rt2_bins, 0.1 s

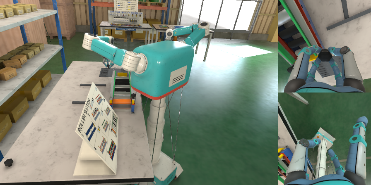R 273 -423 1067, 1 1 -100, -99 12 -1, 32, tips 0 -23 123, 92 0 112, 0 23 123, -94 0 111. L 488 89 1026, 0 0 -100, 33 94 0, 26, tips 0 21 122, 19 0 123, 0 -19 122, -21 0 122. Base. Camera -653 960 1586, 58 -65 -49, -72 -69 6

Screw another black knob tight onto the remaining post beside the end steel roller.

0 128 128 128 128 128 128 190 128 128 128 128 128 128 128 128 128 128 128 128 133 113 129 128 129 141 231 128 128 128 128 128 128 128 128 128 128 128 128 128 128 128
